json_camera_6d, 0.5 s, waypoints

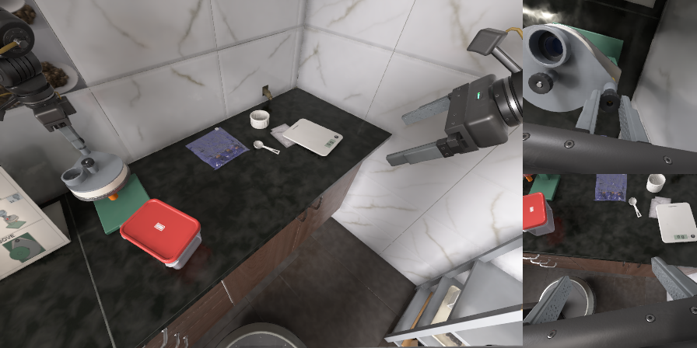R 255 -66 383, -50 21 84, 54 -69 49, 110. L -514 -93 597, 0 65 76, -65 -58 49, 26. Base. Camera 612, 0 -66 -75
{"right": {"position": [0.255, -0.066, 0.383], "rotation": [-0.682, -0.693, -0.234, 0.536, -0.691, 0.486], "gripper": 0.110}, "left": {"position": [-0.514, -0.093, 0.597], "rotation": [-0.762, 0.497, -0.416, -0.648, -0.580, 0.494], "gripper": 0.026}, "base": [0.000, 0.000, 0.000]}

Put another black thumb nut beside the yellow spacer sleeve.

{"right": {"position": [0.255, -0.067, 0.384], "rotation": [-0.682, -0.693, -0.234, 0.536, -0.691, 0.486], "gripper": 0.110}, "left": {"position": [-0.514, -0.095, 0.596], "rotation": [-0.762, 0.497, -0.414, -0.647, -0.579, 0.496], "gripper": 0.000}, "base": [0.000, 0.000, 0.000]}
